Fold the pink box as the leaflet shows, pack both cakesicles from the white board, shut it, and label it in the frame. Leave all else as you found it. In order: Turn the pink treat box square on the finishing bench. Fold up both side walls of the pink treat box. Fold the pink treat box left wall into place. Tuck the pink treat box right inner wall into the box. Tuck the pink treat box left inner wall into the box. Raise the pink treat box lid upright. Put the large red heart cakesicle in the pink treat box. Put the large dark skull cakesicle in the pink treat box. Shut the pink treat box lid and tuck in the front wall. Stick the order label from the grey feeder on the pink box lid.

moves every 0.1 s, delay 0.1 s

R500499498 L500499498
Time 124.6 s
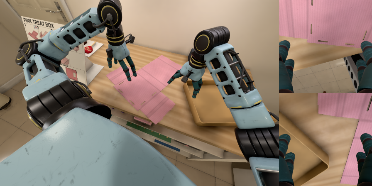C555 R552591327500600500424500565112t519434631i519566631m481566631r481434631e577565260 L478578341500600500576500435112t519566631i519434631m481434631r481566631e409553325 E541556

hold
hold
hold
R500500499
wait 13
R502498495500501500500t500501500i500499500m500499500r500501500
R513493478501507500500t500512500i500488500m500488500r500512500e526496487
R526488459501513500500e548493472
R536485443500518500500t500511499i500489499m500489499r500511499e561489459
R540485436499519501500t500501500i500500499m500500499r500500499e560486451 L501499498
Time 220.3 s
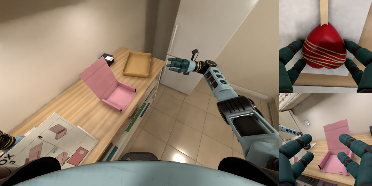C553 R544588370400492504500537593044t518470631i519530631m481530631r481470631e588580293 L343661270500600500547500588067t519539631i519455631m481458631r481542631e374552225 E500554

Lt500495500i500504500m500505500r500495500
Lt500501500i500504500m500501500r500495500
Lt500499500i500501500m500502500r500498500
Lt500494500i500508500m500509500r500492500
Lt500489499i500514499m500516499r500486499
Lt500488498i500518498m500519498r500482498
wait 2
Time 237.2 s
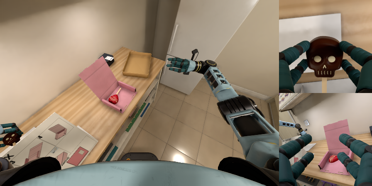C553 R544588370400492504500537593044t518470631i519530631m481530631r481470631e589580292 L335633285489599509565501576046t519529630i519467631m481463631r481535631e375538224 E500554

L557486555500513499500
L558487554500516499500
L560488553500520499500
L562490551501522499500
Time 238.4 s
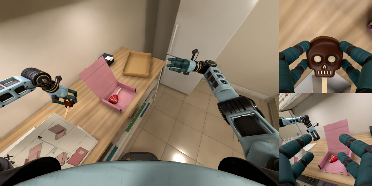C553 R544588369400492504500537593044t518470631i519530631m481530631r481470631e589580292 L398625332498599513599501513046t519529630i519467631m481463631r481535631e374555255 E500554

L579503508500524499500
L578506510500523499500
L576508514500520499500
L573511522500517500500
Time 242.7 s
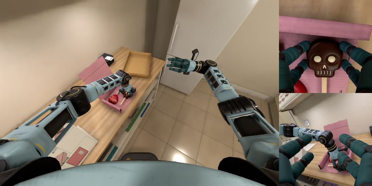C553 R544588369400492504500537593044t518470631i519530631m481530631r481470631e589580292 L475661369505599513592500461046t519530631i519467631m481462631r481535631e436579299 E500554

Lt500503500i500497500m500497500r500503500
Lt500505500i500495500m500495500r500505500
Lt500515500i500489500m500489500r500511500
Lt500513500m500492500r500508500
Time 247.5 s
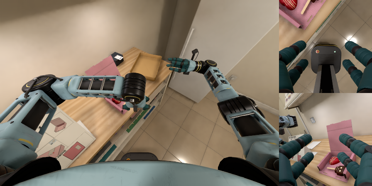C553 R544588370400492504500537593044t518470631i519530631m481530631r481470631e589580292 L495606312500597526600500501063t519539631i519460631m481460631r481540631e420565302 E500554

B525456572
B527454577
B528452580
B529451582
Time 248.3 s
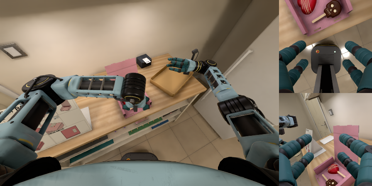C553 R544588370400492504500537593044t518470631i519530631m481530631r481470631e588580292 L495606312500597526600500501063t519539631i519460631m481460631r481540631e419565302 E500554

B527453578
B526456574
B524458568
B521462562
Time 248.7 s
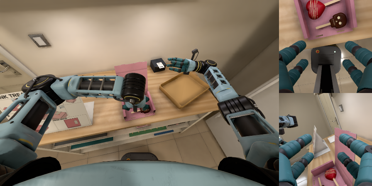C553 R543588369400492504500537593044t518470631i519530631m481530631r481470631e588580292 L495606312500597526600500501063t519539631i519460631m481460631r481540631e419565302 E500554

B519466556
B516471548
B513476540
B510481531
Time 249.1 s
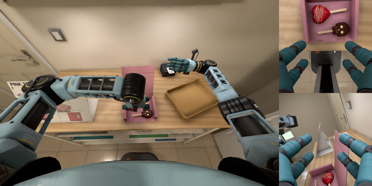C553 R543588369400492504500537593044t518470631i519530631m481530631r481470631e588580291 L495606311500597526600500501063t519539631i519460631m481460631r481540631e419565301 E500554

B507486521
B504492512
hold
hold
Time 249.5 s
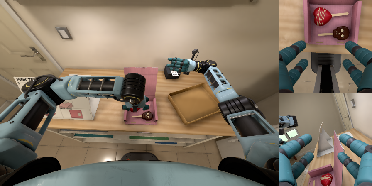C553 R543588369400492504500537593044t518470631i519530631m481530631r481470631e588580291 L495606311500597526600500501063t519539631i519460631m481460631r481540631e419565301 E500554

hold
hold
hold
hold
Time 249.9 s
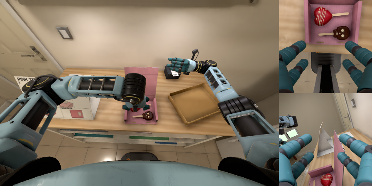C553 R544588369400492504500537593044t518470631i519530631m481530631r481470631e589580292 L495606312500597526600500501063t519539631i519460631m481460631r481540631e420565302 E500554

R499502498e498502502 L499503499e499503500
R499509498e498509502 L499509498e499510500
R498517498e498517502 L498518498e500519500
R498525498e497523503 L499526499e500526500
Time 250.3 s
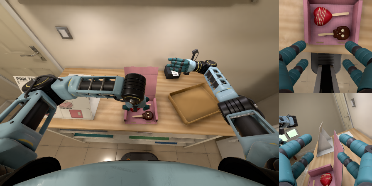C553 R544588369400492504500537593044t518470631i519530631m481530631r481470631e588579292 L495606311500597526600500501063t519539631i519460631m481460631r481540631e420564302 E500554

R499532498e495525503 L499533500e499529499
R499531498e495525503 L499532500e499528499
R499527498e497524503 L499527499e499526500
R499524498e498524502 L499525498e500526500
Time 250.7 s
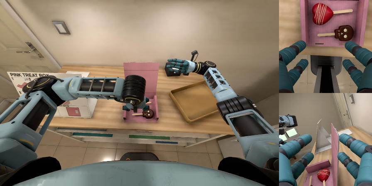C553 R544590369400491504500537593044t518470631i519530631m481530631r481470631e588580292 L495608312500597526600500501063t519539631i519460631m481460631r481540631e419566301 E500554

R499524498e499525502 L500524498e500526500
R499525498e498526502 L500525499e500527500
R499526498e498526502 L500526499e500527500
R499526498e498525502 L499526499e500527500
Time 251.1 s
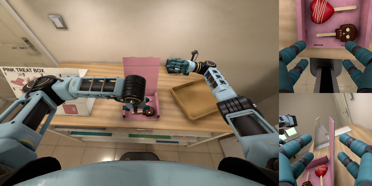C553 R544589369400492504500537593044t518470631i519530631m481530631r481470631e588580292 L495608312500597526600500501063t519539631i519460631m481460631r481540631e420566302 E500554

R499524498e499525502 L499525499e500526500
R499518498e501525500 L499519499e500524501
R499510498e501517500 L499511499
R499504498
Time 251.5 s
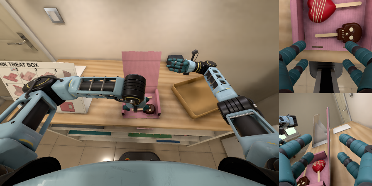C553 R544588369400492504500537593044t518470631i519530631m481530631r481470631e588580292 L495606312500597526600500501063t519539631i519460631m481460631r481540631e420565302 E500554

hold
hold
R491514495501500499500t500496500i500504500m500504500r500496500 L503511496508500500500e502492503
R485527492501499497500t500493500i500507500m500507500r500493500 L507521494516500500500e509494504
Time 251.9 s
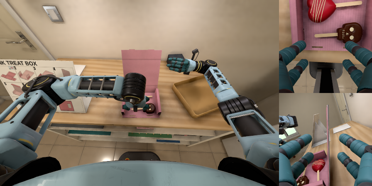C553 R543590369400492504500537593047t518468631i519532631m481531631r481469631e588580292 L496608311499595530600500501063t519539631i519460631m481460631r481540631e420564302 E500554

R480538489502499496500 L510528493522501500500e516500504
R478538489502499496500t500499500i500501500m500501500r500499500 L512529492524501500500e523500506
R473528491501499497500m500499500r500501500 L512529491524501500500e530494508
R469513495t500506500i500494500m500494500r500506500 L511530492523502499500e536488508
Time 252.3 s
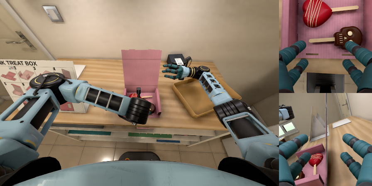C553 R536601366400496502501535594054t518465631i519535631m481535631r481465631e586585290 L499616310499585552600501501063t519539631i519460631m481460631r481540631e427563304 E500554

R469503498t500512500i500488500m500488500r500512500 L507532497517502499500e531485507
R472499499t500512500i500488500m500488500r500512500 L503534502e522490504
R476499499t500505500i500495500m500495500r500505500 L500529505
R479499499t500507498i500488497m500489497r500511497 L499521503500500500500
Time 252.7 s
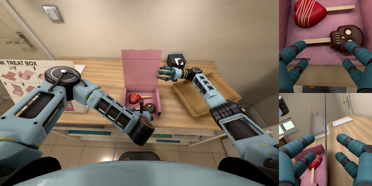C553 R527602366400496502501535594031t518477631i519524631m481524631r481476631e583587290 L501627310500576565600500499063t519539631i519460631m481460631r481540631e436560306 E500554

R485498499t500504500i500495500m500496500r500504500 L499511501
Rt500508498i500487496m500487496r500513496
Rt500500501i500501501m500500501r500500501
Rt500505499i500491498m500491498r500509498
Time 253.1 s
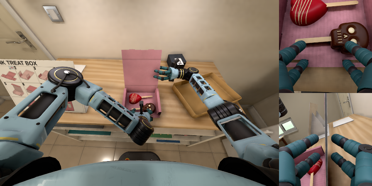C553 R523601366400496502501535594016t518483630i519515629m481515629r481485629e582588290 L501629311501576565600500499063t519539631i519460631m481460631r481540631e437561306 E500554

Rt500502501i500500502m500500502r500500502
Rt500503501i500498502m500499502r500501502 Lr500501501
Rt500502501i500499502m500499502r500501502
Rt500504501i500496501m500497501r500503501
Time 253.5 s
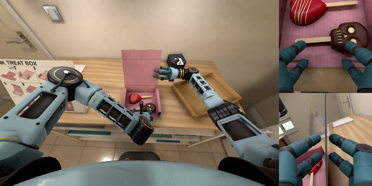C553 R523601366400496502501535594012t518485631i519513631m481514631r481486631e582588290 L501629311501576565600499499063t519539631i519460631m481460631r481539631e436560306 E500554

Rt500505500i500495500m500495500r500505500
Rt500505500i500494500m500495500r500505500
Rt500506500i500494500m500495500r500505500
Rt500505500m500495500r500505500
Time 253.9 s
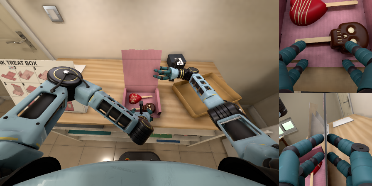C553 R523601366400496502501535594001t518491631i519508632m481509631r481491631e582588290 L501629311501576565600499499063t519539631i519460631m481460631r481539631e436560306 E500554

Rt500504498i500492496m500493497r500506497 Lr500502501
Rt500513492i500478487m500479488r500520488
Rt500521486i500467476m500468477r500531478
Rt500524485i500464473m500465474r500534475
Ri500465473
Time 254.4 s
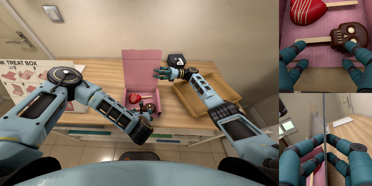C553 R523601366400497502501535594000t518493630i519506631m481507631r481494630e582588290 L502629311501576565600499499063t519539631i519460631m481460631r481540631e436560306 E500554

Rt500522486
Lr500502501
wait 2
R500497487511500500500
R500495475522500499500
R500494465530500499500
R500495462533499500500
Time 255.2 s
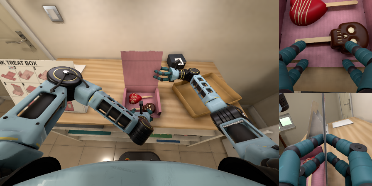C553 R523600360400497502502516599000t518493630i519506631m481507631r481494630e587592284 L502629311502576564600499499063t519539631i519460631m481460631r481539631e436560306 E500554

R499499460535499500500e518514468 Lr500503500
R499503460537499500500e516513468
R499506459538499499500
R499509460537499499500
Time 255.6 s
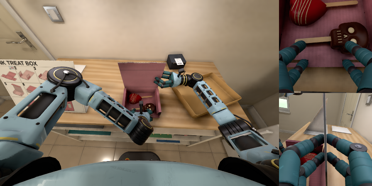C553 R523600348400497501501474597000t518494630i519506631m481507631r481494630e594597272 L501629311501576565600499499063t519539631i519460631m481460631r481540631e436560306 E500554

R499510466534499500500 Lm500499500
R499512474530499500500
R499512479527499500500
R499512482524499499500
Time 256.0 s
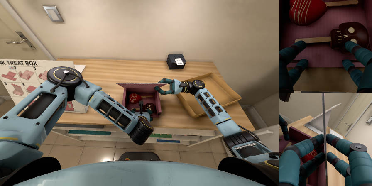C553 R523604338400497499501441580000t518494630i519506631m481507631r481494630e595600264 L501629311501576564600499499063t519539631i519460631m481460631r481540631e436560306 E500554

R499508487517499499500
hold
hold
Lr500504501
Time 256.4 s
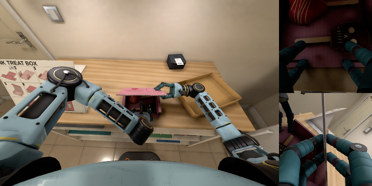C553 R523606335400498498500429570000t518493630i519506631m481507631r481494630e595602261 L501629311501576564600499499063t519539631i519460631m481460631r481540631e436560306 E500554

hold
hold
L499494487492499501500t500495500i500505500m500505500r500496500
L500485475485499502500r500495500
L502476465479500501500t500495500i500505500m500505500
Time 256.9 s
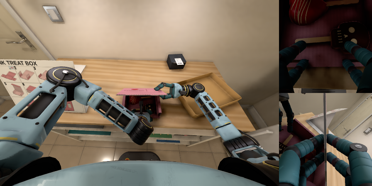C553 R523606335400498498500429571000t518494630i519506631m481506630r481494630e595602261 L501628308501581559600499500057t519536631i519463631m481463631r481537631e435560306 E500554

L503472463478500501500t500495500i500505500m500505500r500495500
L503469465478500501500t500499500i500502500m500502500r500498500
R499500499 L503466469480500501500t500493499i500511498m500511498r500489498
L500462476483500500500t500499500i500502500m500502500r500497500
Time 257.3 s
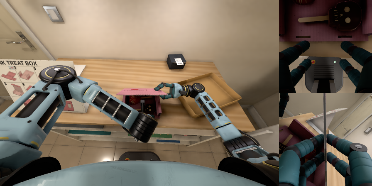C553 R523606335400498498500430571000t518494630i519506631m481506630r481494630e595602261 L503618296500593537600500500047t519532631i519468631m481468631r481532631e434558306 E500554

L498458483486500500500t500493500i500509499m500509499r500491499
Rt500521488m500466474r500533475 L494453490489500500500t500502501i500497501m500498501r500502501e490480501
L492448496492500500500e489468501
Re500500501 L489443501494500500500e486461499
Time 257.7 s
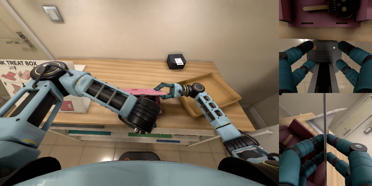C553 R523606335400498498500430571000t518494630i519506631m481506630r481494630e595602261 L501601291500597523600500500045t519531631i519470631m481470631r481530631e431552307 E500554

L487440505495500501500i500498500e484453496
L485440510495500501500e479455493
L484443515m500499500e477454489
L482449523496500500500e474467488
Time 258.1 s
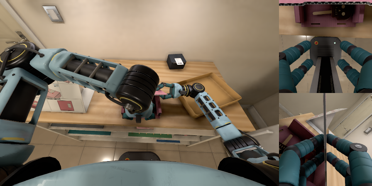C553 R523606335400498498500430571000t518494630i519506631m481506630r481494630e595602261 L497584294500598518600500500046t519531631i519469631m481469631r481531631e424537305 E500554

L481457529e474478488
L480467537497500500500
L481477541497500500500e480493491
L483487545e484493492
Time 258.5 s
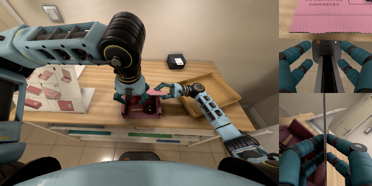C553 R523606335400498498500430571000t518494630i519506631m481506630r481494630e595602261 L491571306500599514600500500046t519531631i519469631m481469631r481531631e416531301 E500554

L486496547499500500500e490496495
L489505547
L492513545500500500500
L494522540
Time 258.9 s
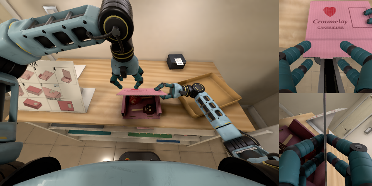C553 R523606335400498498500430571000t518494630i519506631m481506630r481494630e595602261 L487572322500599512600500500046t519531631i519469631m481469631r481531631e413532300 E500554

L496529534500500501500
L498535527
L499539521
L500543513
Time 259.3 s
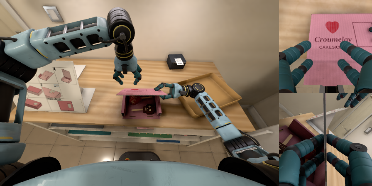C553 R523606335400498498500430571000t518494630i519506631m481506630r481494630e595602261 L486583333499599511600501500046t519531631i519469631m481469631r481531631e415537302 E500554

L500543507
L500531502
L500516499
L499505498501500499500
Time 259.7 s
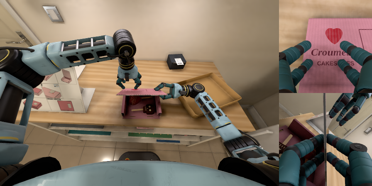C553 R523606335400498498500430571000t518494630i519506631m481506630r481494630e595602261 L486594335499599512600501500046t519531631i519469631m481469631r481531631e415542302 E500554

hold
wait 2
Rt500511495i500480489m500481489r500519489
Rt500501500i500501500m500501500r500501500
Rt500498500i500502500m500502500r500498500
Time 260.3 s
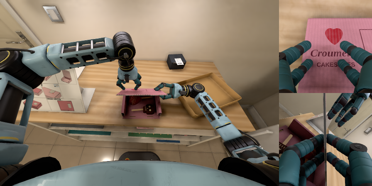C553 R523606335400498498500430571000t518493630i519507631m481507631r481493631e595602261 L486594335500599512600500500046t519531631i519469631m481469631r481531631e414542302 E500554

Rt500496500i500503500m500504500r500496500
Rt500489500i500511499m500510499r500489499
Rt500489501i500514499m500513500r500487500
Rt500492501i500513499m500510500r500490500
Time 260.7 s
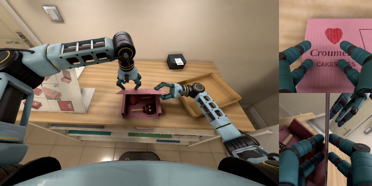C553 R523606335400498498500429571018t518484630i519517631m481517631r481484630e595602261 L486594335500599512600500500046t519531631i519469631m481469631r481531631e414542302 E500554

Ri500505500m500505501 Lr500501500
Rt500498500i500500501m500501500
Ri500498500
Ri500498500
hold
R507499497t500497500i500501500m500502500r500498500
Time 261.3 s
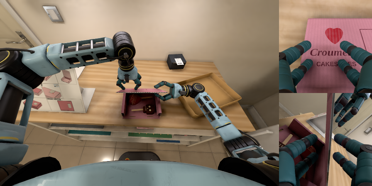C553 R523606335400498498500429571026t518479631i519521631m481521631r481479631e595602261 L486594335500599512600500500046t519531631i519469631m481469631r481531631e414542302 E500554

R521498495i500502500
R533497493t500498500 Lr500501499
R540496492
R536495497508498495500t500488500i500512500m500512500r500488500e516487502 L500506492
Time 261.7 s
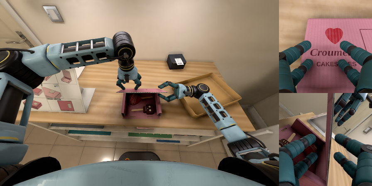C553 R532605333400498498500429571030t518477631i519523631m481523631r481477631e599600258 L486594335500599512600500500046t519531631i519469631m481469631r481531631e414542302 E500554

R525495506521495486500t500476500i500524500m500524500r500476500e513483515 L499517480r500501500
R514494515534491478500t500474500i500526500m500527500r500474500e509480527 L498529472
R508494519540487473500r500481500 L498536470
R503495518541484472500 L498539473r500501501
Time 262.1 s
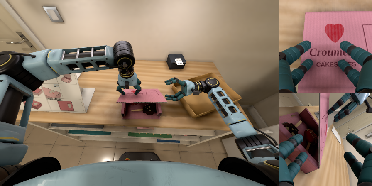C553 R539605337402520493479413544081t518450631i519548632m481548632r481453631e602594265 L486602328500599513600500500046t519531631i519469631m481469631r481532630e412546301 E500554

R497496515540480473500t500498500 L499539476
R490497511539477473500m500501500 L499535480
R483498508538473474500 L499530484
R479499506535470475500 L499521489
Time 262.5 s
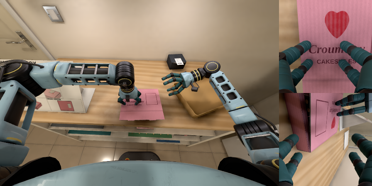C553 R536605342419557485444418485086t518448631i519551631m481551631r481449631e601588275 L486615320500599512600500500046t519531631i519469631m481469631r481532631e411551301 E500554

R476499505533467475500 L499512494
R475500505530465476500 Lr500499500
R475500505527462476500
R475501504524460477500
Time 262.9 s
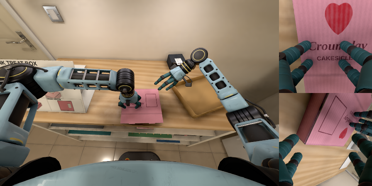C553 R530606343442580482441444441086t518448631i519551631m481551631r481449631e594582287 L486617320500599512600500500046t519531631i519469631m481469631r481532631e411553301 E500554

R475501504521458477500 L499500499500499500500
R475504504517456477500e466469535
R476506503513455477500e465462534
R478509503509458479500e463465529 Lr500498500
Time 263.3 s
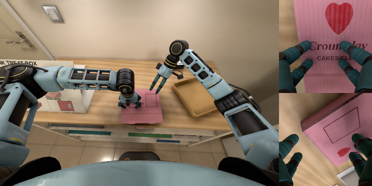C553 R522608345477595480471473408086t518448631i519551631m481551631r481449631e583573299 L486617320500599512600500501046t519531631i519469631m481469631r481532631e411553301 E500554

R480511503506465483500e462475522
R480512503503476488500
R481512503502487494500
R485516501
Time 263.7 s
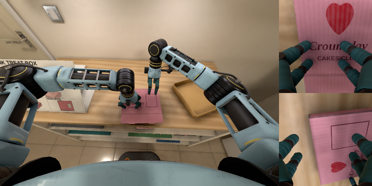C553 R515612346500598480500480402086t518448631i519551631m481551631r481449631e571566304 L486617320500599512600500501046t519531631i519469631m481469631r481531631e412553301 E500554

R491521498
R496523494
R499518490
R500512488
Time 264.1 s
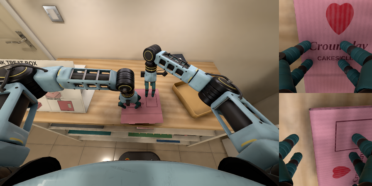C553 R513619345500598481500481402086t518448631i519551631m481551631r481449631e570569304 L486617320500599512600500501046t519531631i519469631m481469631r481531631e411553301 E500554

R500505488
R500502490
hold
hold
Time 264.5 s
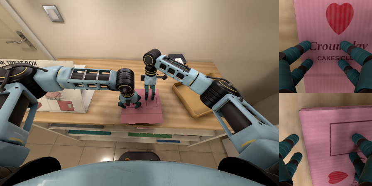C553 R513620342500598481500481402086t518448631i519551631m481551631r481449631e572571303 L486617320500599512600500501046t519531631i519469631m481469631r481531631e411553301 E500554

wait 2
Lm500499499
hold
R501500500
R502500500 Lm500500501
Lm500501501
R501500499
